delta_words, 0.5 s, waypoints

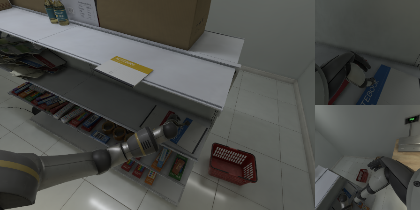R 58 155 -24, 8 49 87, 93 28 -24, 81, tips 13 -10 103, 18 89 104, 3 90 105, -11 90 102, -24 88 86. L 158 683 557, 57 78 28, 32 10 -94, 26, tips 12 -20 104, 18 -58 105, 3 -59 105, -11 -59 102, -23 -61 92. Camera 1691, 3 70 71, 100 -5 0

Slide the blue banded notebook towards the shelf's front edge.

R right 0 L right 72 down 18 near 47 tipnear 2 cw 13 tipleft 5t500500500i500500500r500501501l500500500
